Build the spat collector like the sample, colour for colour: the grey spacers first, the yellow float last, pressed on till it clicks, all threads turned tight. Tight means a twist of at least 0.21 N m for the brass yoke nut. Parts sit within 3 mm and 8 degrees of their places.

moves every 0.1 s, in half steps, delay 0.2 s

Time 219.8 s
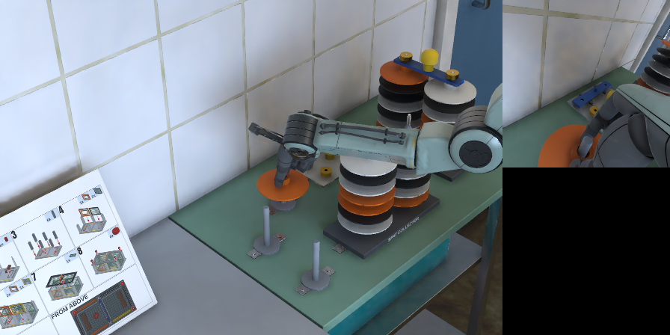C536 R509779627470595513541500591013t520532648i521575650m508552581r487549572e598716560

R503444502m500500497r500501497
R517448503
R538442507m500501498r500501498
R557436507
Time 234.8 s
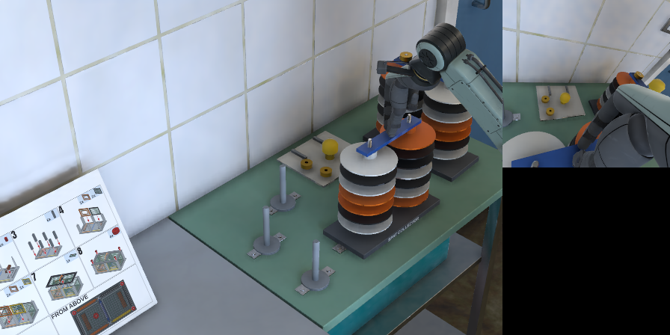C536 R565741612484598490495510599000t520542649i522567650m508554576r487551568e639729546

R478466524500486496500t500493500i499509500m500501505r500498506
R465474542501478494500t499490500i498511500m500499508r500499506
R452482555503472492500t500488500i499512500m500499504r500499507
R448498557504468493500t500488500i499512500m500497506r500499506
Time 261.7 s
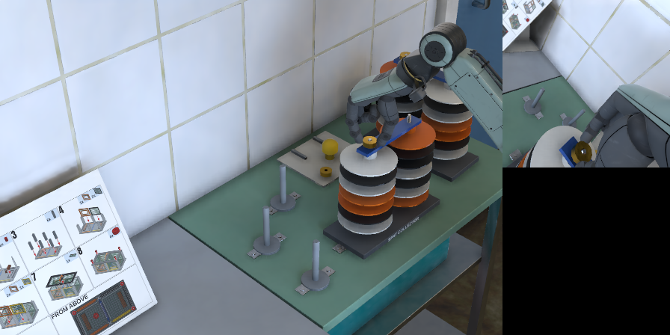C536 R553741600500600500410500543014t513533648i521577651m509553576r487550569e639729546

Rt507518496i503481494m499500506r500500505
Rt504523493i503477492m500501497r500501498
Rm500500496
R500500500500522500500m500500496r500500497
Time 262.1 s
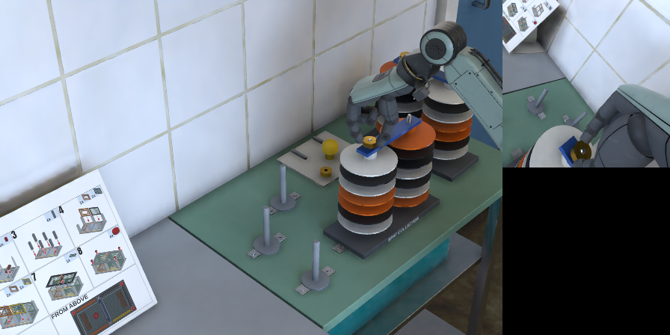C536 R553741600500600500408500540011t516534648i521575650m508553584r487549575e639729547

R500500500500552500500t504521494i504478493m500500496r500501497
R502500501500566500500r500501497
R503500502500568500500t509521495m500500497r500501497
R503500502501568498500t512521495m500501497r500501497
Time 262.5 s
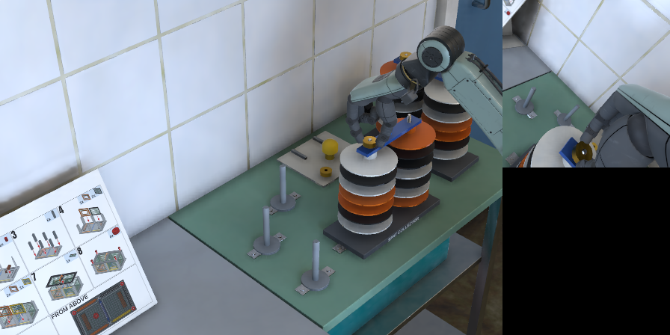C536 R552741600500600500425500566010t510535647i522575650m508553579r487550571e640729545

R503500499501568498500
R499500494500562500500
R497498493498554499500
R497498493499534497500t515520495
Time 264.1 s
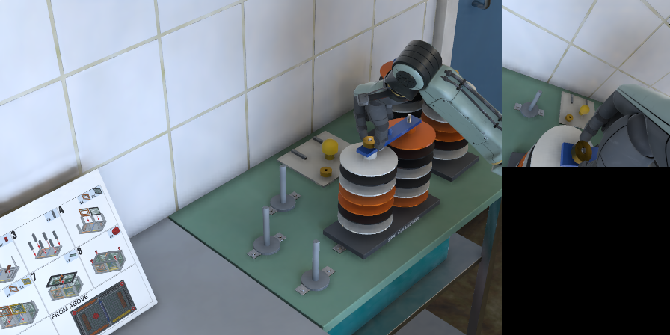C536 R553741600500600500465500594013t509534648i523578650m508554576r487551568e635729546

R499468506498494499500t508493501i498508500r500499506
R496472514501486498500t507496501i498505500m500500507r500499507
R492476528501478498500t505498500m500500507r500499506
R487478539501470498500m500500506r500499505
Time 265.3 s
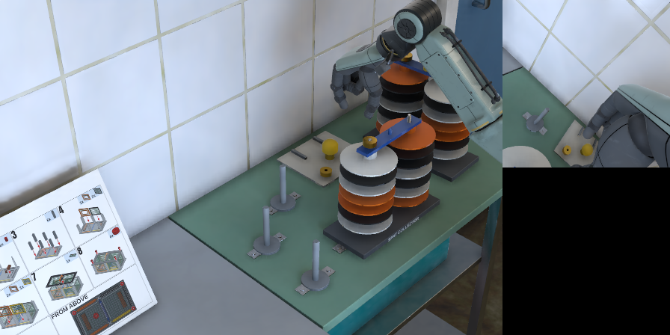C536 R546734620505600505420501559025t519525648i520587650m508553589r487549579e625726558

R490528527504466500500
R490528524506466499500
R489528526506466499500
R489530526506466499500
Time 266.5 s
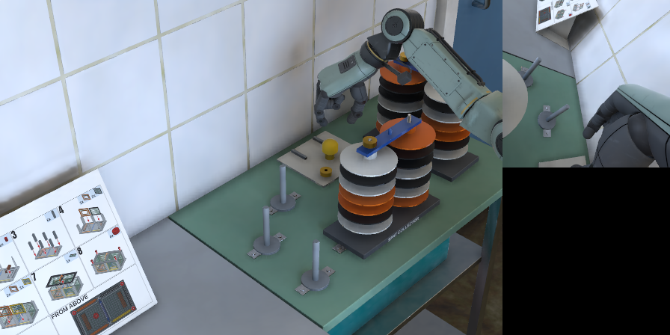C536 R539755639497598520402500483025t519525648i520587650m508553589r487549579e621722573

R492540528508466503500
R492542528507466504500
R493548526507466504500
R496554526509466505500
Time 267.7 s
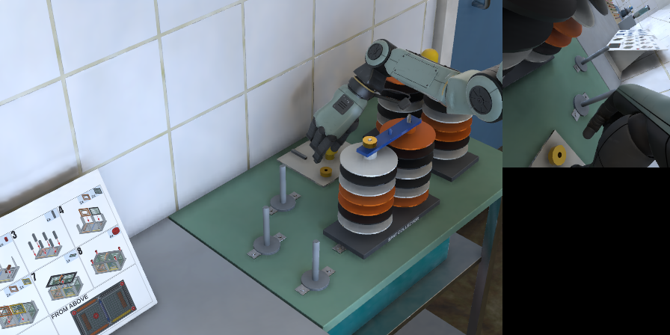C536 R535785651476594524430500429025t519525648i520587650m508553589r487549579e613711592

R499500502
R499514502
R498528503
R501538503
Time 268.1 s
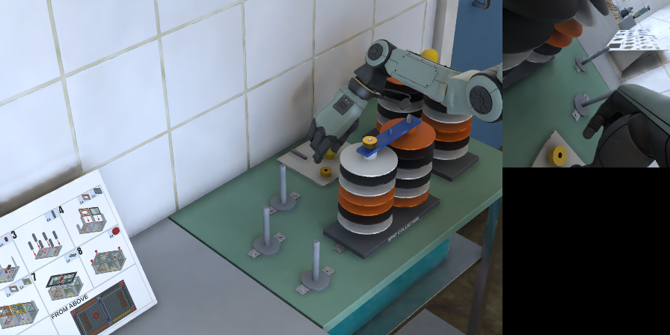C536 R535786651476594524430500429025t519525648i520587650m508553589r487549579e612710592

R502540501i500499500
R500536500t501504501i500495500
R500530500
R500520500t500504500i500494500
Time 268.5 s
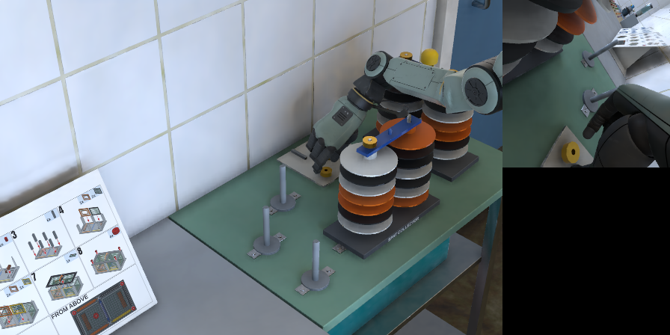C536 R535795651476594524430500429024t519526648i520586650m508553589r487549579e610707596

R500510500t500505500i500494500
R501506498t500506500i501494500
Ri501494500
Rt500505500i501494500
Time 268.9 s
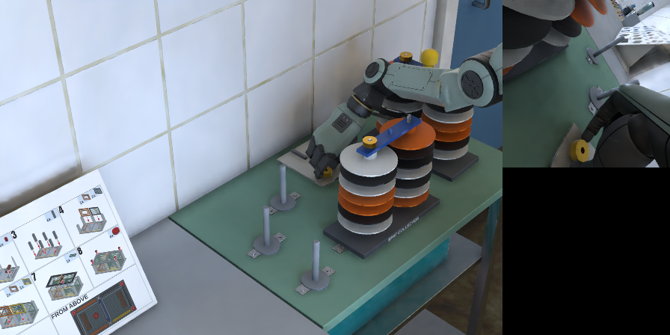C536 R535798651476594524430500429015t520532649i520579650m508553589r487549579e609706598

Rt500503499i500496499
Rt501508497i501492497m500500497r500500498
Rt501513496i501488496m500500496r500500496
Rt501514496
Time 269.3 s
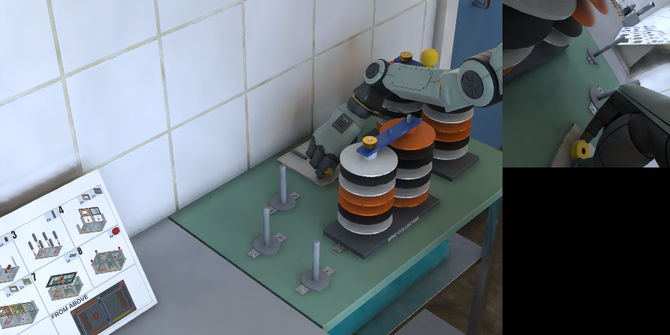C536 R535798651476594524430500429012t519533649i521576650m508553589r487549579e609706598

R499500502t501513497i502488497m500500496r500500497
Rm500500496r500500497
Rr500500497
Rm500500496r500500497
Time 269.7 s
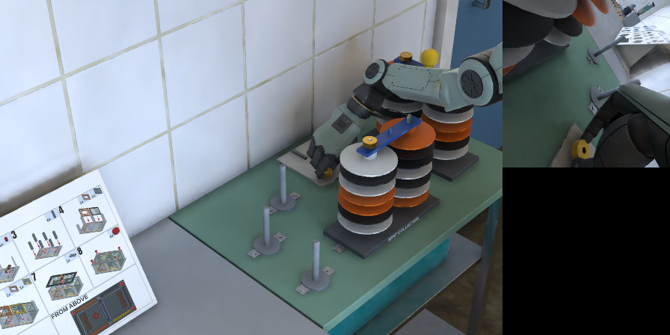C536 R535798651476594524430500429011t519534648i521576650m508553583r487549574e609705598

Rm500500496r500501497
R502490501
R502466501500498500500m500500497r500501497
R503444499
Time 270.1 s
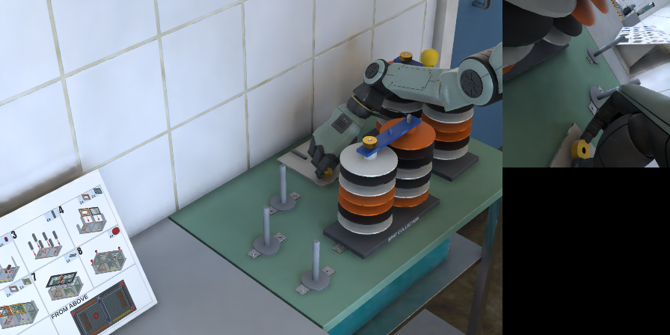C536 R535797652476594524430500429011t519534648i521576650m508553579r487550571e609706598

R508428495m500501498r500501498
R511422493
R517420492t502512497m500501499r499502499
R522420490500502500500
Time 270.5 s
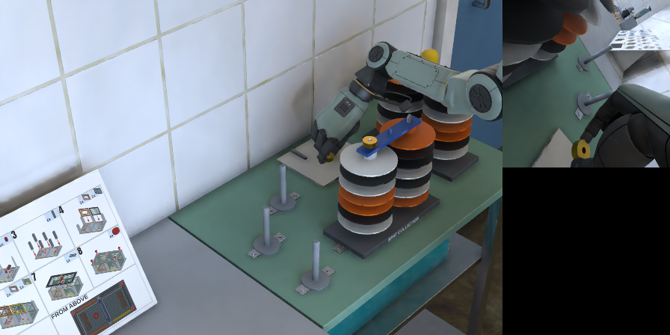C536 R537782651476594524431500428011t519534648i521576650m508554576r487551568e614712591

R530422486500504500500
R539422482497506501500
R544422478497510501500
R547424473500514500500
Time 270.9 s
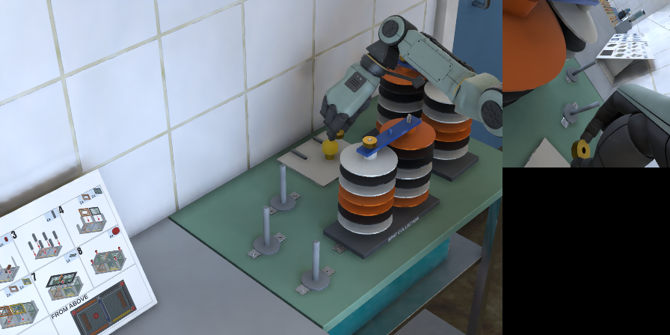C536 R544765648476594525428500430012t520534648i521576650m508554576r486552568e619717585

R549426467500516500500
R553430460498520499500
R556434455498522499500
R560442448498524499500
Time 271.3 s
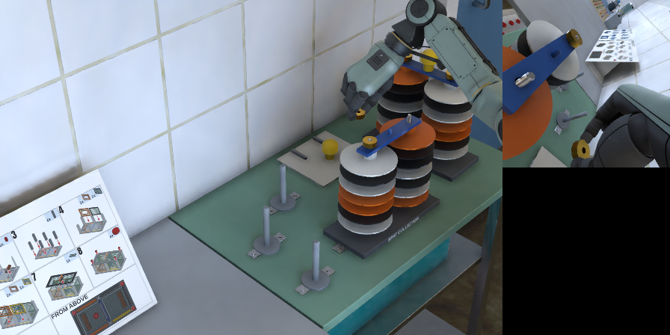C536 R555748640479594528420500440012t520534648i521576650m508554576r486552568e627722576

R564448443498526499500
R562458442498526499500
R558472444498522499500
R545488457498516499500
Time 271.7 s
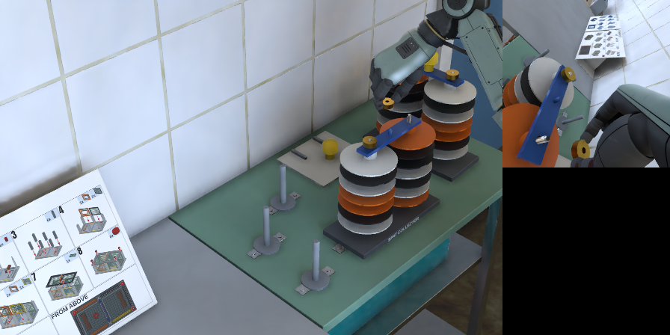C536 R569736628485594531410500456012t520534648i521576650m508554576r486552568e634727563

R530502474498510499500
R514506490
hold
hold
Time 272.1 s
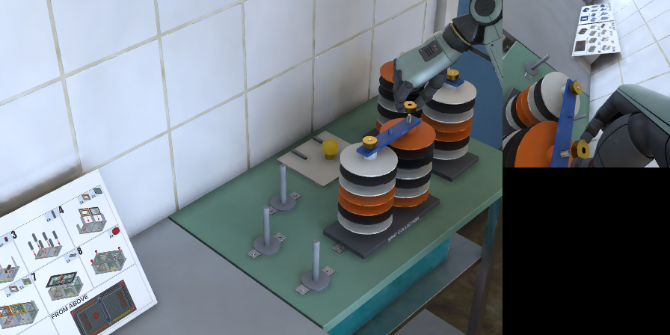C536 R576735622488594532407500464012t520534648i521576650m508554576r486552568e639729555

hold
R501504498
R501508498
R500510500
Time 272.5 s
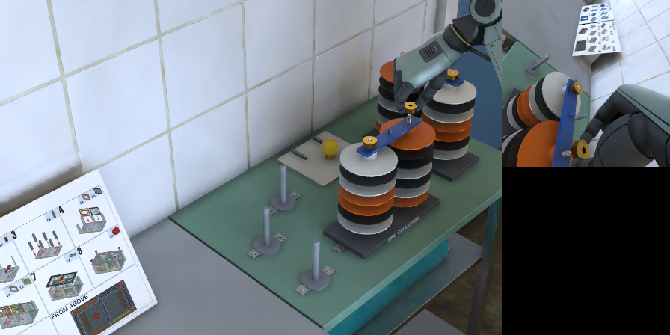C536 R576735622488594532407500464012t520534648i521576650m508554576r486552568e639729555

R500510500
R500508500
R500506500
R500504500
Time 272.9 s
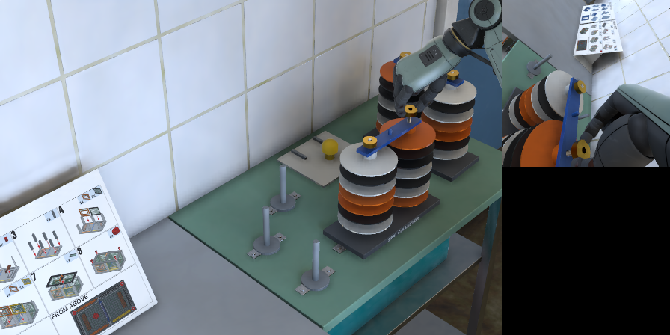C536 R576738622488594532407500464012t520534648i521576650m508554576r486552568e639729553

hold
hold
R500508500
R500514500500504500500
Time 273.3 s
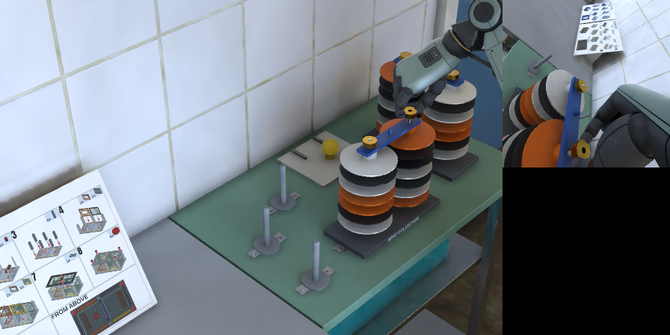C536 R576738622488594532407500464012t520534648i521576650m508554576r486552568e640729553

R500508500500516500500
R498502499500530500500
R499500497502536501500t503512497
R498500499502536501500
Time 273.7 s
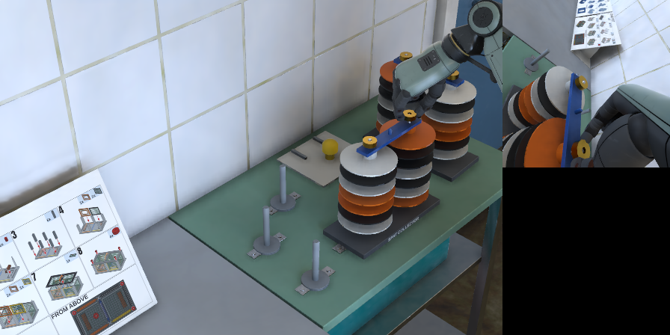C536 R576740622492594533403500476012t519534648i521576650m508554576r486552568e641729549

R497500498500536500500
R498500499500536500500
R498500499500536500500
R497500498501536498500
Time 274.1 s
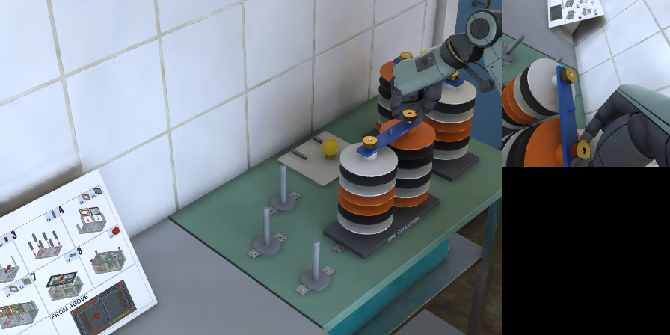C536 R576740622501594534400500503012t520534648i521576650m508554576r486552568e644729543

R497500498501536498500
R498500499502534501500
R498498499502520501500
R499498497500506500500
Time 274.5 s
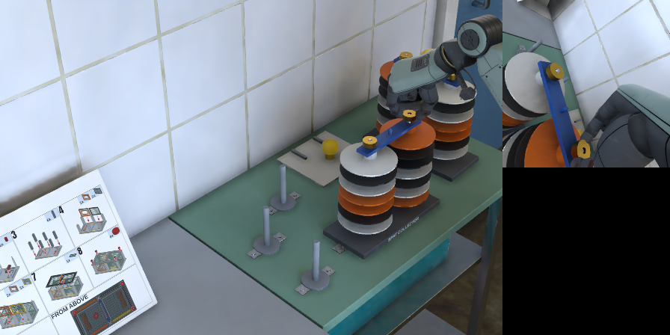C536 R576740622510594533405500530012t520534648i521576650m508554576r486552568e645729541

hold
hold
R501500503482504506500t502506499i501494499
R502500508464510513500t499500500i500499500
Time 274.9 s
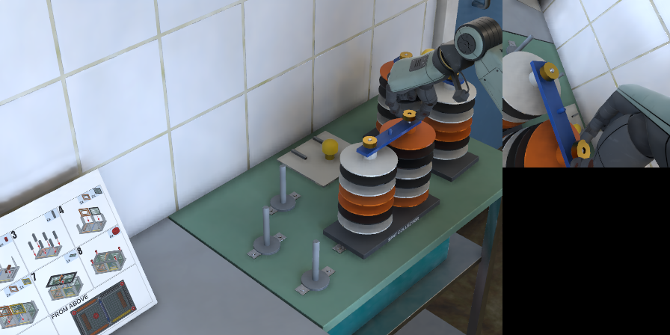C536 R576740622511594532406500533012t520534648i521576650m508554576r486552568e646729541

R503500511457512516500t500499500i500501500
R509500512460510515500
R532500520475506510500t501499500i500501500
R547500527i500501500
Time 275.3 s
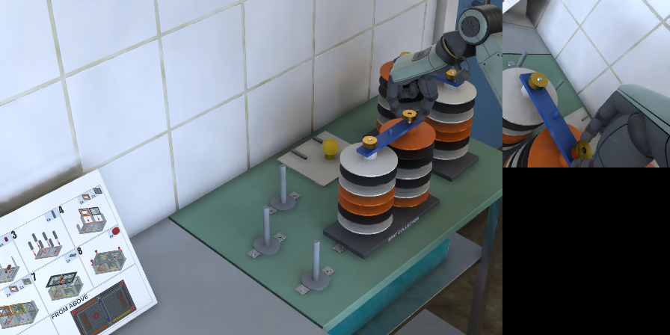C536 R577740623501600503408500540014t519533649i521578651m508554576r486552568e640729550

R509500524t500498500i500498499
R457500513t500499500
R431498474i500501499m500499505r500498505
R442500438i499502500m500498509r500499506
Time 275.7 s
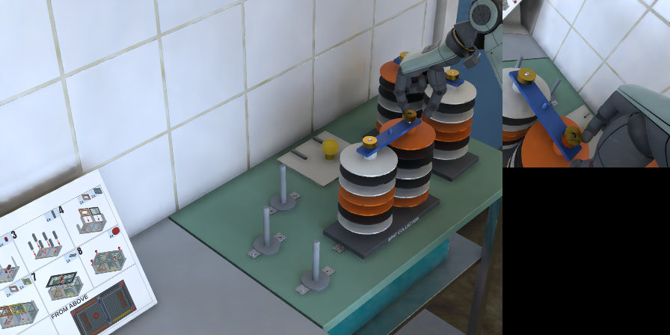C536 R578740628500600499409500541016t520531648i521579650m508554576r486552568e638729555

R491500438t506507500r500499506
R541500469t508515499m500500503r501498505
R564500523t502506499m500500503r501498504
R558500566t500501500r501498504
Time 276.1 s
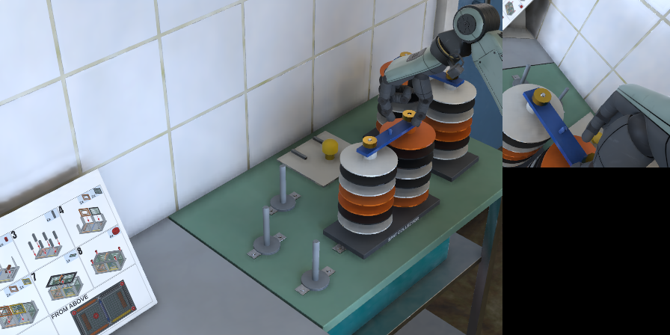C536 R575740617500600500409500541016t520531649i520581650m508552584r486550574e641729547

R511502566t499499500m499500504
R459502531i501490498
R436498474i500497499m500500502r500500501
R443498432i500499500m500500502
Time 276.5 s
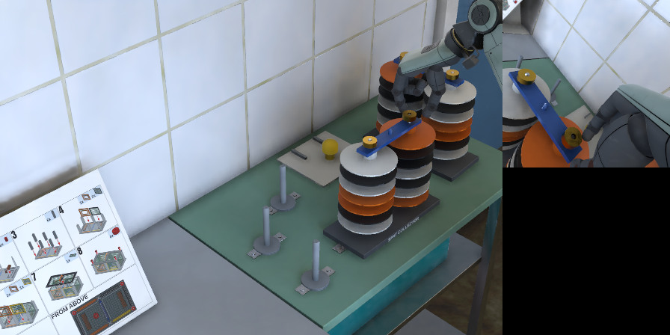C536 R577741628500600499409500541015t520532649i520581650m508552588r487548578e638729555

R491498435
R539500468t510514499
R562502524t503505500r500500501
R557500568t500501500
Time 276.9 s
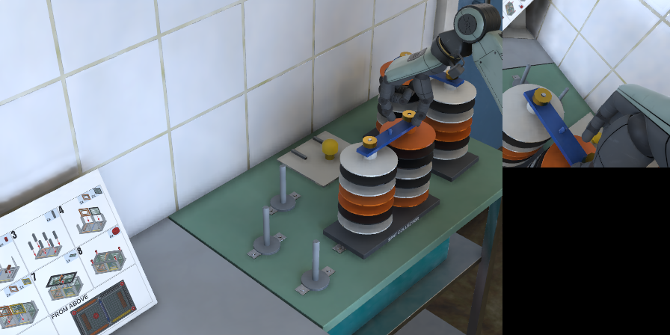C536 R575740617500600500409500541016t519531649i520581650m508552589r487548579e641729547

R511500566t499499500
R460502530i500490498
R436500474i500498499
R443498432
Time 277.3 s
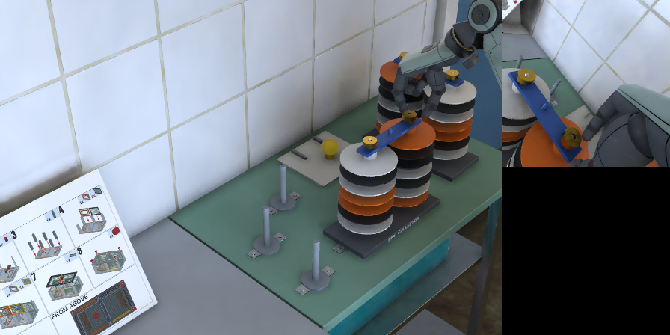C536 R577741628500600499409500541015t520532649i520581650m508552589r487548580e638729555

R491498435i500501501
R538500469t509513499
R562500524t502505500
R558500566t500501500
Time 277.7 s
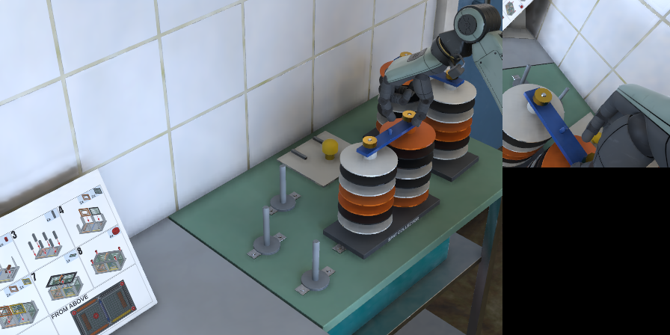C536 R575740617500600500409500541017t520531649i520581650m508552589r487548580e641729547

R509502565
R459502531t499499500i500490498
R436498474i500497499
R443498432
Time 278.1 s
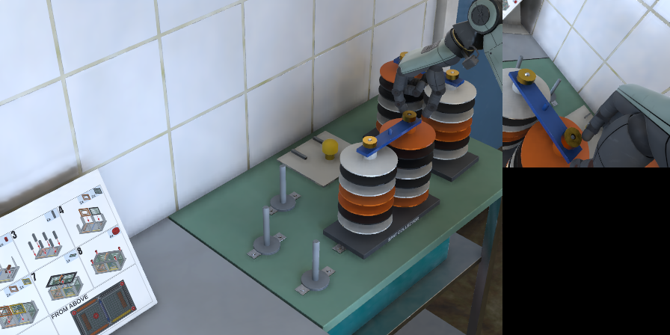C536 R577741628500600499409500541015t520532649i520581650m508552589r487548580e638729555

R491498435i500501500
R539500470t509514499
R564502526t503505499
R558502566t501501500
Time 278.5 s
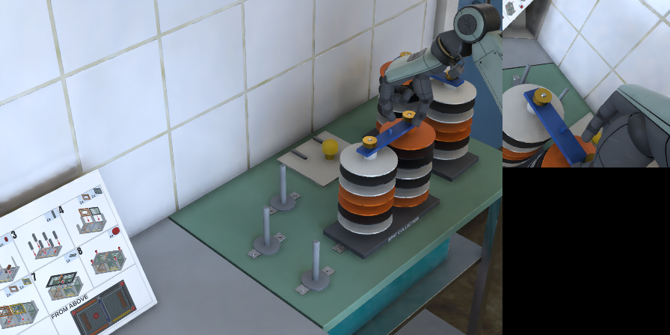C536 R575740617500600500409500541016t519531649i520581650m508552589r487548580e641729547

R509502565t499499500i499494499
R458500530i500490499
R436498474i500497500
R443498432i500499500
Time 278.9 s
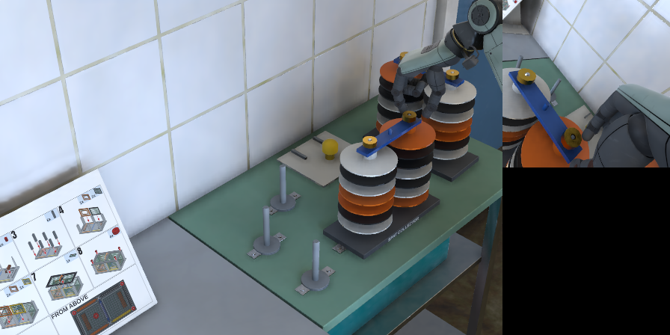C536 R577741628500600499409500541015t520532648i520581650m508552589r487548580e638729555

R491498435t507505500
R534500467t510514500
R535502512t503505500
R512502541t500501500
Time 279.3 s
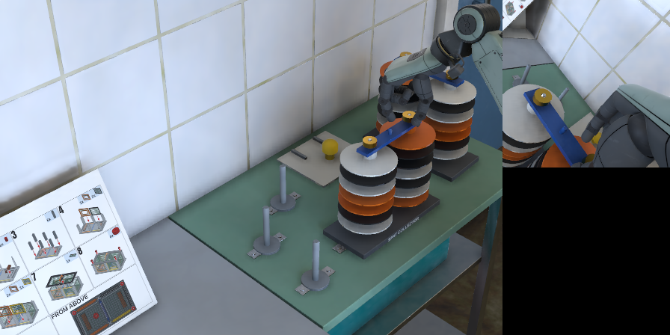C536 R575740617500600500409500541016t520531649i520580650m508552589r487548580e641729547

R500500535
hold
hold
hold
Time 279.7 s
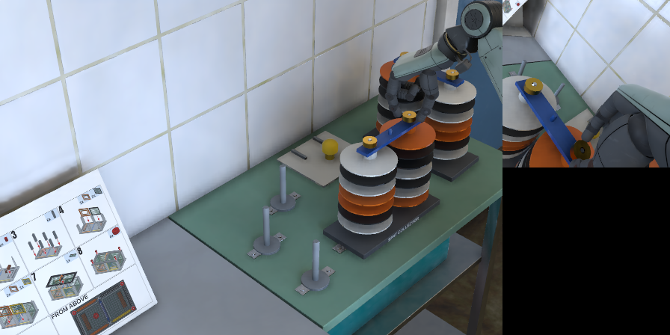C536 R576740623500600499409500541017t520530649i520580650m508552589r487548580e640729551

hold
hold
hold
R499500502
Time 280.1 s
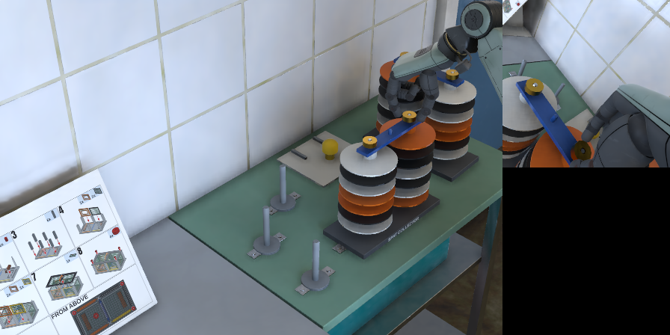C536 R576740623500600500409500541016t520531649i520580650m508552589r487548580e640729551

hold
Rt499501500
hold
hold
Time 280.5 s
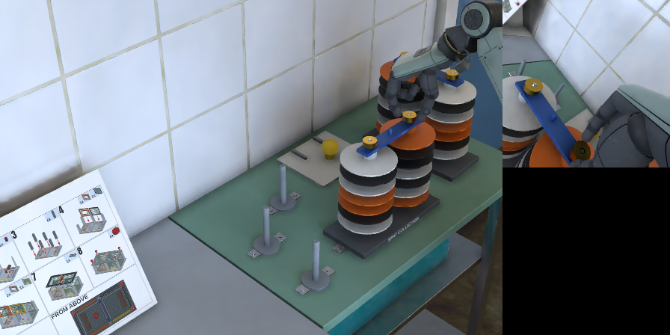C536 R576740623500600500409500541016t520531649i520580650m508552589r487548580e640729551

R529500513
R550500526t500502499
R509502527t500501500
R454500517i500499500
